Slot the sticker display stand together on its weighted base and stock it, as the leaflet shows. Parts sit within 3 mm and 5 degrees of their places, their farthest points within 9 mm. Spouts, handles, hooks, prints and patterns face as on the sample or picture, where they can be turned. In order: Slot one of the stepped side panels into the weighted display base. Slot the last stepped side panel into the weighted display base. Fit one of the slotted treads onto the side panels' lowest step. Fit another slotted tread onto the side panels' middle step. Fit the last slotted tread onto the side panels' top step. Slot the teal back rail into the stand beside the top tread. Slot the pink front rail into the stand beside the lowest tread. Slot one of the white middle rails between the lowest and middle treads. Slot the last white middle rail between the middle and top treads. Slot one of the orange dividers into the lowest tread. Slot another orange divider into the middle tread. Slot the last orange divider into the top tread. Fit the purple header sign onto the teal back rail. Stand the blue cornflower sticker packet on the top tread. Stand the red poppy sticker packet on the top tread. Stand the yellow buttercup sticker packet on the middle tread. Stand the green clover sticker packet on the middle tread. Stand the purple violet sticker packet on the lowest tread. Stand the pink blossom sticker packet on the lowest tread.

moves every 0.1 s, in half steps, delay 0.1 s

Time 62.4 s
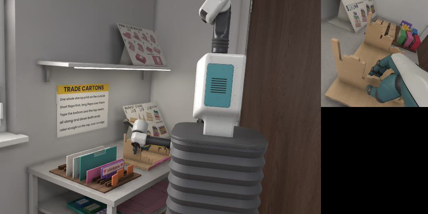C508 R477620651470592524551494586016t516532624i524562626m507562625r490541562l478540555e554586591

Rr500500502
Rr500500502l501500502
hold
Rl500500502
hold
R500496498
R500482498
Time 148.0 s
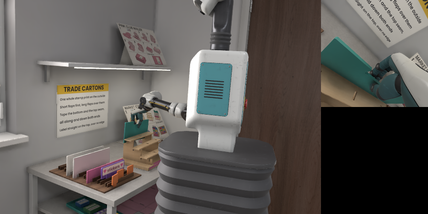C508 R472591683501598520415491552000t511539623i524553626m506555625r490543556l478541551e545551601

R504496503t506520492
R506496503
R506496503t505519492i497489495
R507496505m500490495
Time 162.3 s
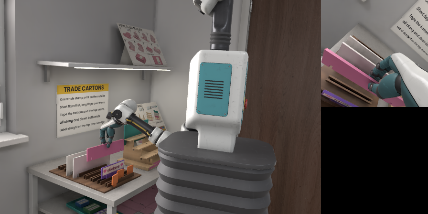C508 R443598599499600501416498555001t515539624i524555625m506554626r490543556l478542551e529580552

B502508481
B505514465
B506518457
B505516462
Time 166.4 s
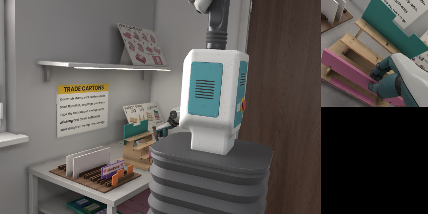C508 R509609662496600503413495549001t514538625i523554625m506554626r490543556l478542551e586543592

R496506499
R492502501
R494500501
R498506498
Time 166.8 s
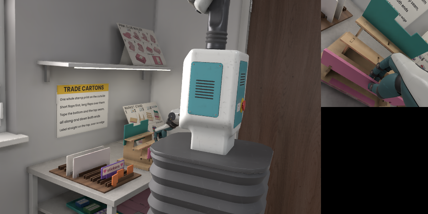C508 R507612663496600504413495550001t514538625i523554625m506554626r490543556l478542551e583547591

R500508498
R501510496500500498500
R501512496
R501514496
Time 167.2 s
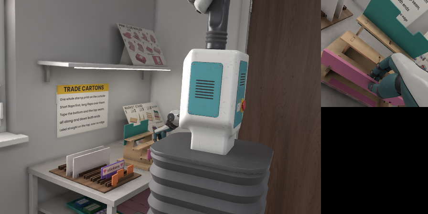C508 R507613663497600504413495550001t514538625i523554625m506554626r490543556l478542551e582549590

R502518498498500500500
R502516498
R500512500
Ri499493497m500491495
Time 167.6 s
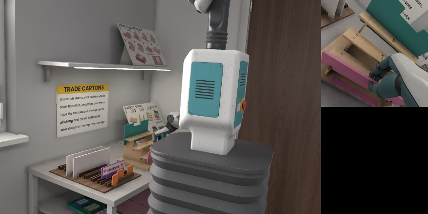C508 R508617663497600504413496550001t514538625i523554625m506554625r490543556l478542551e580551590

hold
hold
hold
hold
R499494496
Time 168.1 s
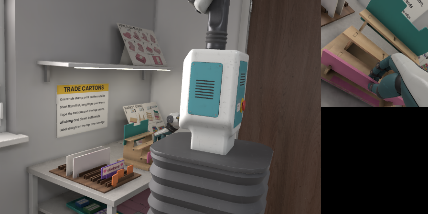C508 R507618663497600503413496550001t515538625i524554625m507554625r490543556l478542551e580552589

hold
hold
hold
R498502498498500498500t503523490i498491496m498489494
R498508498497502495500t503524490i497490496m498488494
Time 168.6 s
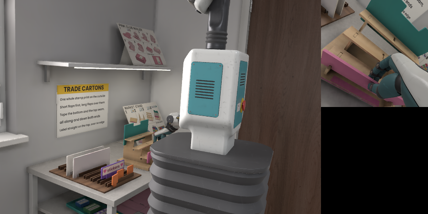C508 R507618663497600503413496550001t515538625i524554625m507554625r490543556l478542551e580551589

R498512498497502495500t503524490
R499514496t503524490m498488493
R499514496
R499514496
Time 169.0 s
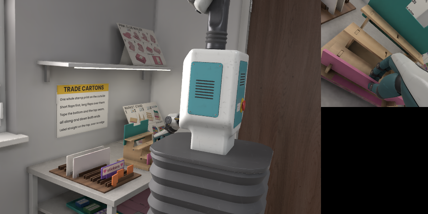C508 R507621663500600502414499550000t515538624i523554625m507554625r490543556l478542551e576554589

R501510496
R501508496
R500500498
R501494496
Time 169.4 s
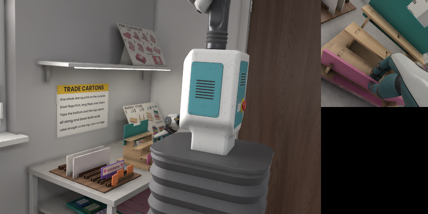C508 R507621663499600502414498550000t514538624i523554625m507554625r490543556l478542551e575555588

R501492496
hold
hold
hold
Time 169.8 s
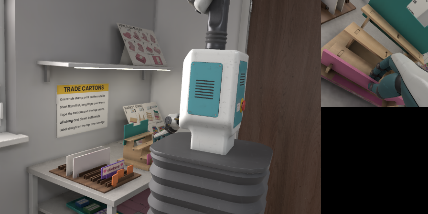C508 R507621663500600502414499550000t514539624i523554625m507554625r490543556l478542551e577554588

hold
R500494498
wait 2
Rt502512496i499495498m499494497
Rt499500500i500499500m500499500
Rt500498500i500502500m500502500
Rt500496500i500504500m500504500
Rt500495499i500506499m500506499r500499502l500499501
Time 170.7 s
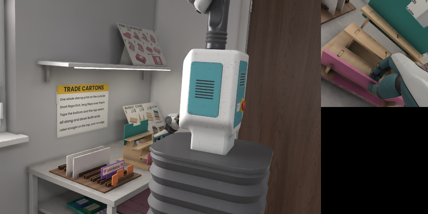C508 R507620663500600502414499550005t514536625i523556625m507556625r490543556l478542551e577554589

Ri500505500m500505500r500498505l501497503
Rt501498500i501503500r500499504l500499504
Rr500498506l501498504
Rr500499505l501499505
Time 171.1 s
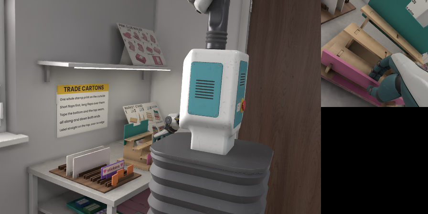C508 R507620663500600502414499550014t515532624i523561625m507561625r490542560l478540554e577554589

Rr500499505
Rr500500502l500500503
Rr500500501
hold
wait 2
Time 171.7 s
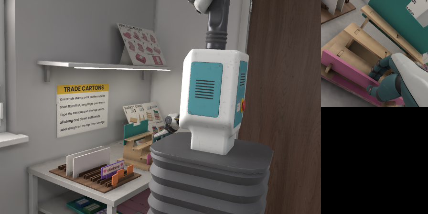C508 R507620663500600502414499550014t515532624i524561625m507562625r490540566l478539559e577554589

hold
R498498498
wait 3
R501482496
R501466496
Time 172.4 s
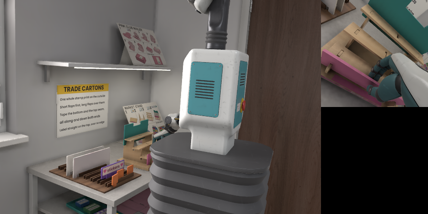C508 R507620663500600502414499550014t515532624i524561625m507562625r490540566l478539559e576554588

R499446496
R491436492
R465434478
R438444460
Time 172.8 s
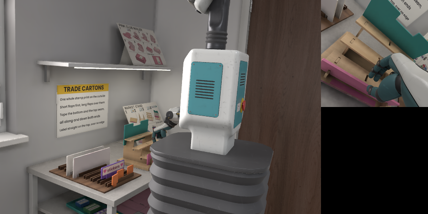C508 R507611662500600502414499550014t515532624i524561625m507562625r490540566l478539559e581548591

R420450449
R414452446500502500500
R412456446
R410462445
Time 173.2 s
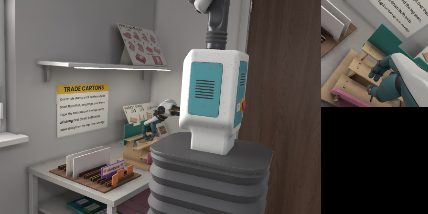C508 R490600652500600502414499551014t515532624i524561625m507562625r490540566l478539559e576552590

R411470443
R409478443498502500500
R409488443
R407496443
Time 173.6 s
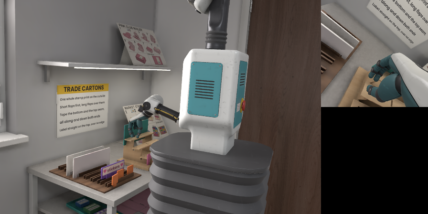C508 R471595640500600501415499552014t515532624i524561625m507562625r490540566l478539559e558564583

R409502441
R409508441500502500500
R409510441
R409510443
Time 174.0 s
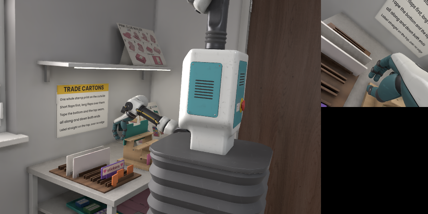C508 R452596628500600500415500553014t515532624i524561625m507562625r490540566l478539559e536570570

R411510443
R411510443500502500500
R415512444
R422514449
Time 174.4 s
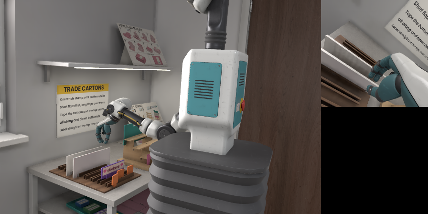C508 R433599617500600500416500554014t515532624i524561625m507562625r490540566l478539559e517569558

R449520465
R477524484
R495516495
R500504498
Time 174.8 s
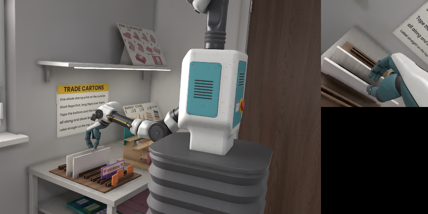C508 R423604611501600500416500554014t515532624i524561625m507562625r490540566l478539559e508565552

hold
hold
R500508498502502502500
R502522500
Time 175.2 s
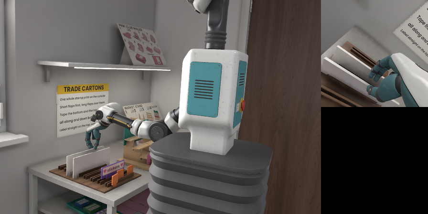C508 R423604611500600500416500554014t515532624i524561625m507562625r490540566l478539559e508565552

R502534500
R502536500
R502528498
R502518498
